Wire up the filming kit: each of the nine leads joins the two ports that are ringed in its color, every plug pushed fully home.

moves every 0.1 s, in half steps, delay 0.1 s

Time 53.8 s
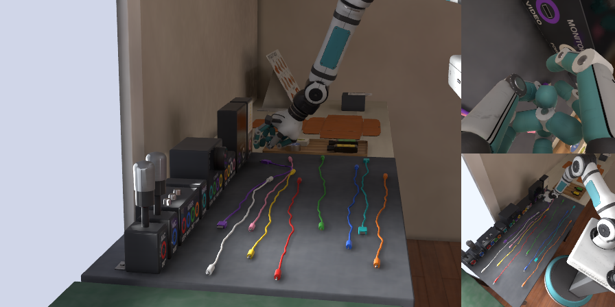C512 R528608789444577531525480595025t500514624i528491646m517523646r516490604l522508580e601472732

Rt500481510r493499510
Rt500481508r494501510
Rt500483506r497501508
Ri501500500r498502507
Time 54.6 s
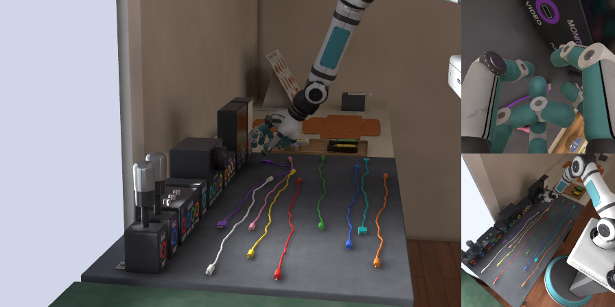C512 R528608789444577531525480595031t500477646i535488647m522530647r506492629l520506593e601472732

hold
hold
Rt500520497r505493488
Rt500529486r507490484
Rt500534474r507491485
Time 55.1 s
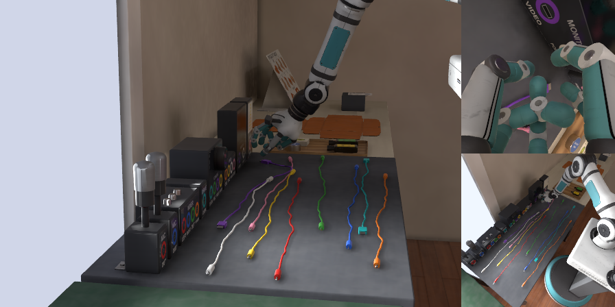C512 R528608789444577531525480595024t500492644i535488647m522530647r509488622l520506593e601472732

Rt500532468r504494487
Rt500526471r501494488
Rt500523473r499494489
Rt500522473r498493488
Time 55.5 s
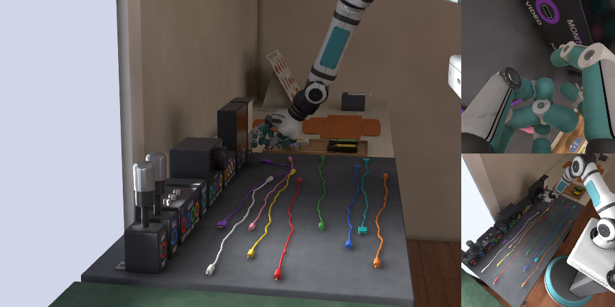C512 R528608789444577531525480595025t500507632i535488647m522530647r515490614l521507588e601472732

Rt500521471r498492487
Rt500519469r498492486
Rt500518470r498492486
Rt500517474r498492486
Rr498492486
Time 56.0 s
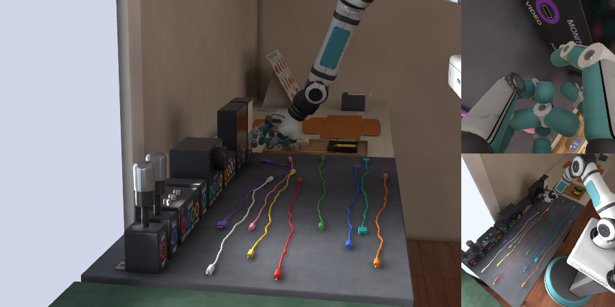C512 R528608789444577531525480595027t500511628i535488647m522530647r514491609l521508585e601472732

R504496499r498492485
R508482499t500517473
R512466500t500517472r498492485
R518446501r498492485
R527434501
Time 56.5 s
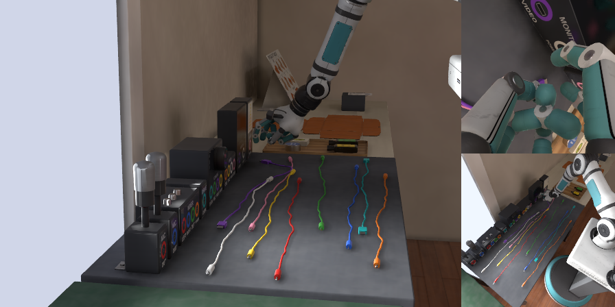C512 R530601789444577531525480595027t500511628i535488647m522530647r514491608l521508584e603466731

R529426501
R529428501
R523442502
R514460501
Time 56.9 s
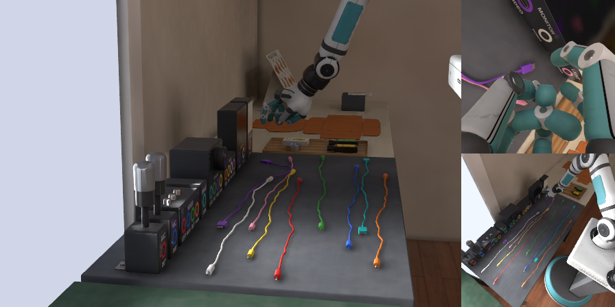C512 R536587790444577531525480595028t500511628i535488647m522530647r514491607l521508583e610454728

R508478499
hold
R502498500
hold
R502500500500502500500
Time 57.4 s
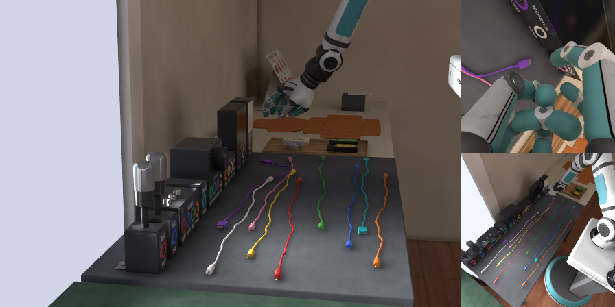C512 R537584790444577531525480595028t500512627i535488647m522530647r514491607l521508583e611452728

R503512504500506500500
R503528507500510500500
R505550513500516500500
R503564518502522500500
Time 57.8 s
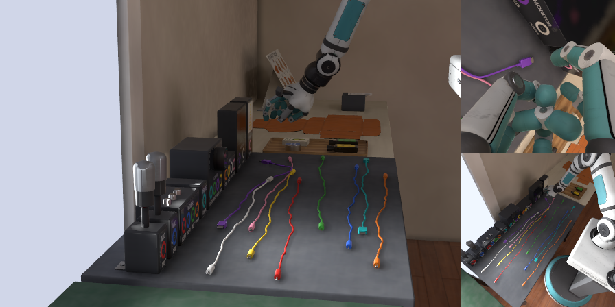C512 R537591792446577535532481593028t500512627i535488647m522530647r515491607l521508583e609457729

R504570520502524500500
R506568519500522500500
R505554517500518502500
R504536511500514502500
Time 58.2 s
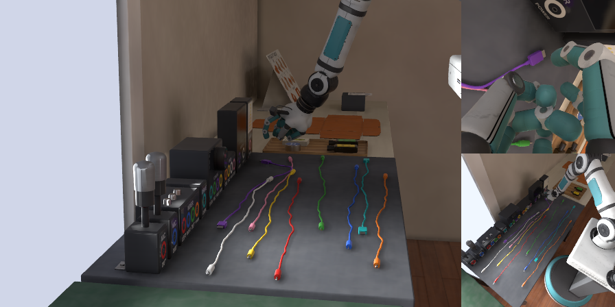C512 R538605796453577543547480586028t500512627i535488647m522530647r515491607l521508583e603469733

R503516506502508500500
hold
hold
hold
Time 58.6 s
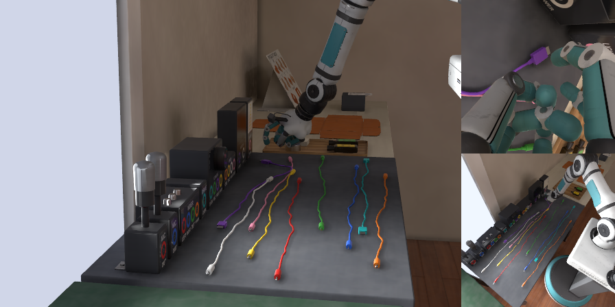C512 R538608797454577545550480584028t500512627i535488647m522530647r515491607l521508583e602471733

R494512503
R488528510
R486540513
R488540512
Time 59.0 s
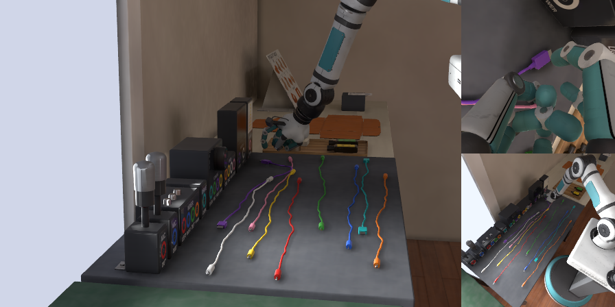C512 R536613799454577545550480584028t500512627i535488647m522530647r515491606l521508582e601477734

R492536510500498502500
R495530505
R500526500
R502522498500500500500
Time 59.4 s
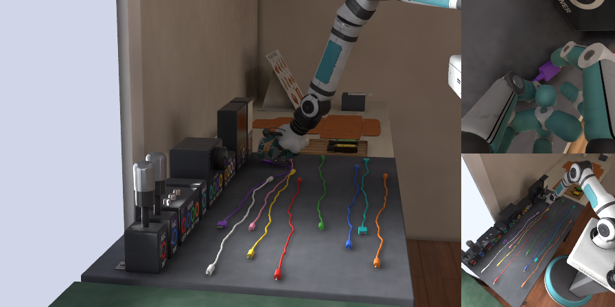C512 R534620801454576545549480585028t500512627i535488647m522530647r515491606l521508582e600483736

hold
R502502500
hold
hold
Ri490503500m494491500
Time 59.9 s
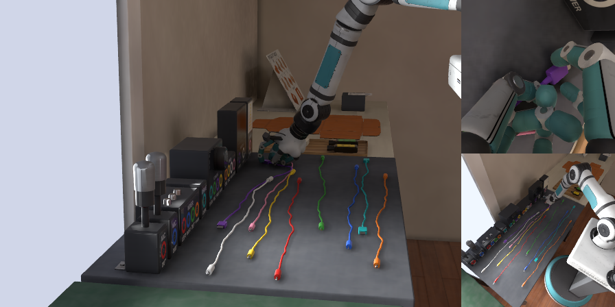C512 R535623801454577545549480585029t500512627i535488647m522530647r515491606l521508582e599486736

Ri489504501m493491501
Ri488504500m493490500
Rm495493499
Ri492503498m495493498
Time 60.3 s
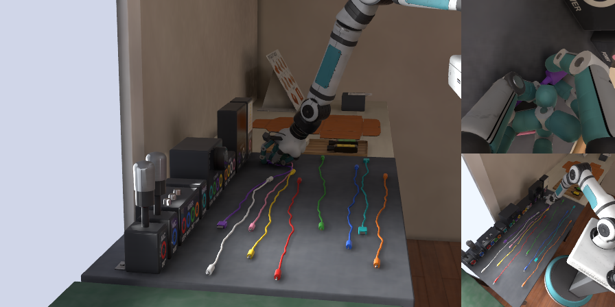C512 R534623801454576545549480585022t500512626i525491648m515522648r515491606l522508582e599486736

Ri490505497m494490497
Rt500515476i488506496m494488497
Ri487508494m495486495
Ri488510493m497484494
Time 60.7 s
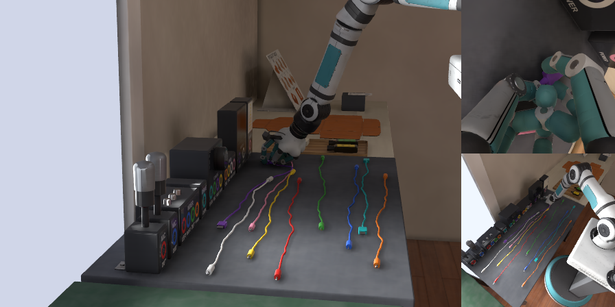C512 R534622801453576545549480585020t500513626i520491647m511520648r515491606l522508582e599486736

Rt500515475i490512492m499484492
hold
hold
R511486492
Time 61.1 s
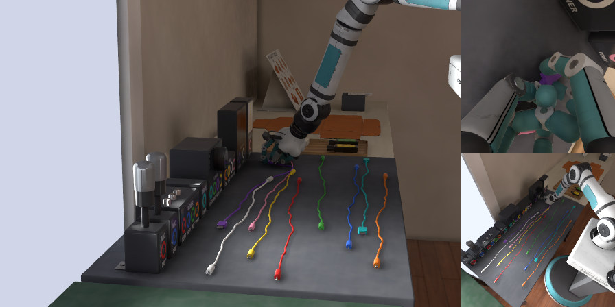C512 R534622801453576545549480585019t500513626i519491646m511519647r515491605l522508582e599486736

R520468488
R526454485500496500500
R532454478500492500500
R532460465500482502500
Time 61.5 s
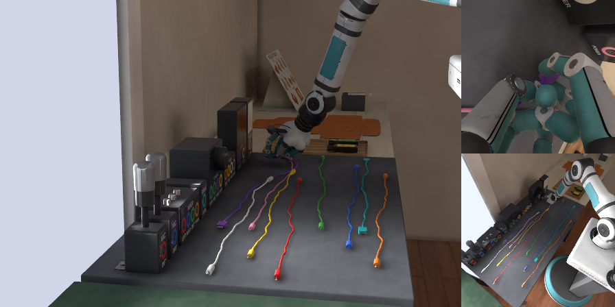C512 R538616798453576544547480586019t500513626i518490645m509519646r515491605l522508581e601479736

R528470454502470502500
R517480450502464502500
R503486453501464504500
R486492456501464504500
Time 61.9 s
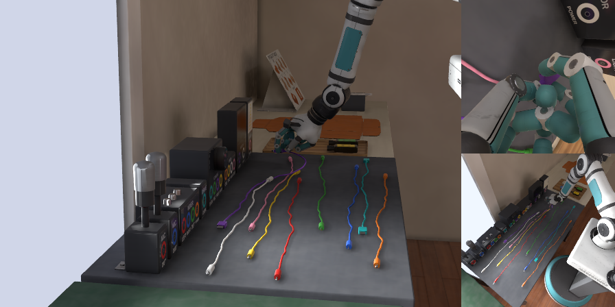C512 R542610788442575532525479595019t500513626i518490645m509518646r515490605l522508581e606470736

R472496459500462502500
R458502463500464502500
R453508466501468504500
R454516480500478502500
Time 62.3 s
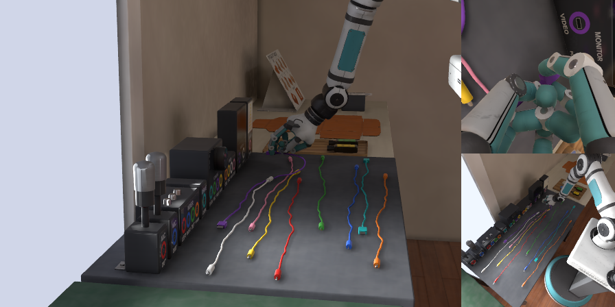C512 R535610780435574518503479598019t500513626i518490645m509519646r515490605l522508581e606471736

R458520494500488502500
R475514499
hold
hold
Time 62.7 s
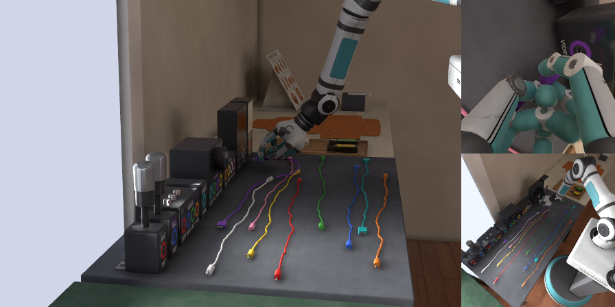C512 R528614778433573513495479598019t500513626i518490645m509519646r515490605l522508581e602477736

hold
R492498501500504500500
R482498503500506500500
R478498502500508502500
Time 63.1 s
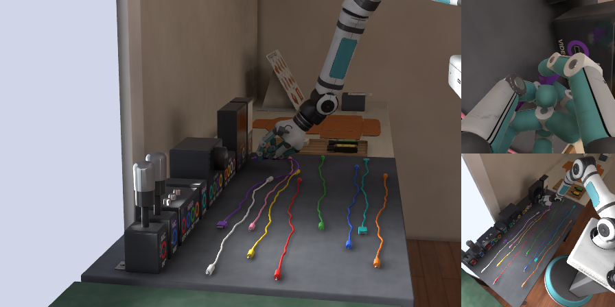C512 R526613779433573514497479598019t500513626i518490645m509519646r516490605l522508581e601478735

R480498502502508502500
R478498502502508502500
R478496502502508502500
R484498501
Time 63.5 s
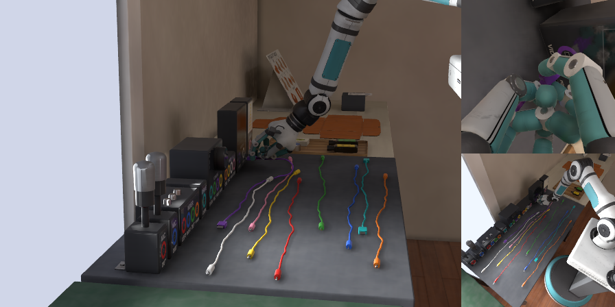C512 R521613780433572519503478597019t500514625i518490645m509519646r516490605l522508581e599479733

R490498502500502500500
R494496501
R494496499
R495496497
